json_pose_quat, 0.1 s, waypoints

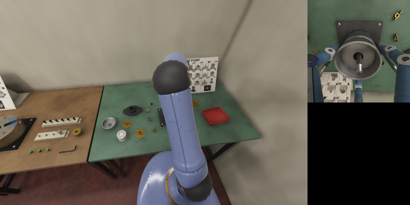R 512 -77 1045, 0 0 -100, 51 86 0, 90, tips 0 -54 147, 46 26 147, -46 25 147. Base. Head -9 49. Camera 18 140 1617, 65 -10 -75, -15 -99 0
{"arm": {"position": [0.512, -0.077, 1.045], "rotation": [0.002, 0.262, 0.965, 0.000], "gripper": 0.090, "thumb": [0.000, -0.054, 0.147], "index": [0.046, 0.026, 0.147], "middle": [-0.046, 0.025, 0.147]}, "base": [0.000, 0.000, 0.000], "head": [-0.149, 0.851]}

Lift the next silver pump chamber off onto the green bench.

{"arm": {"position": [0.512, -0.077, 1.095], "rotation": [0.003, 0.261, 0.965, 0.001], "gripper": 0.075, "thumb": [0.000, -0.040, 0.146], "index": [0.022, 0.013, 0.142], "middle": [-0.024, 0.014, 0.143]}, "base": [0.000, 0.000, -0.001], "head": [-0.141, 0.859]}
